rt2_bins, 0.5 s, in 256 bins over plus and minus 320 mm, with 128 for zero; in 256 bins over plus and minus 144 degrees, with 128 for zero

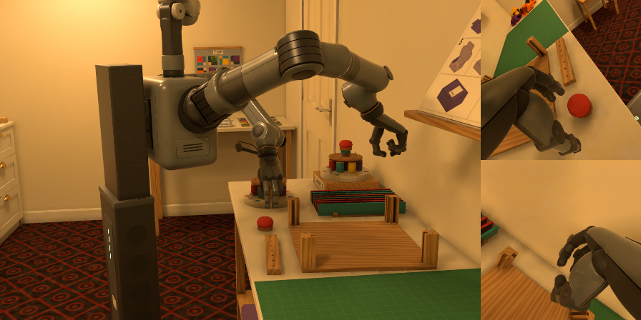R 570 -333 244, 0 0 -100, 94 -35 0, 5, tips 17 31 108, 25 61 109, 6 44 75, -13 41 66. L 316 -72 88, 0 1 -100, 27 96 1, 74, tips 17 -1 124, 28 -92 125, 6 -91 125, -13 -40 67. Base. Camera -429 -1401 560, 43 88 -22, 90 -45 -2

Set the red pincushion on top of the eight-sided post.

0 128 128 128 128 128 128 242 128 128 128 128 128 128 128 128 128 128 128 128 120 119 121 128 128 125 85 128 127 128 128 130 128 128 129 128 128 128 128 128 128 128
